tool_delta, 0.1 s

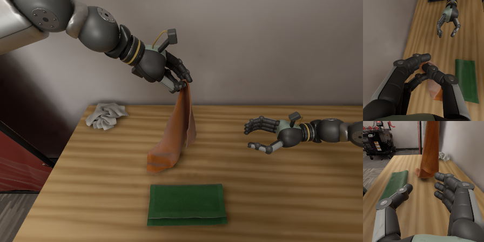R 241 457 328, -96 25 8, 7 -7 100, 47, tips 0 -33 145, 23 31 147, 0 32 146, -23 31 147. L 2 276 390, 69 68 25, 9 25 -96, 0, tips 0 5 142, 23 5 142, 0 -10 148, -23 10 142. Base. Head 0 49. Camera 1444, 0 75 66, 100 0 0

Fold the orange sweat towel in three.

R500499500500500500499t500500501i500499500m500500500r500499500 L501501499500500500501t500486492i500501499m500516493r500501499 B500500500 E500501
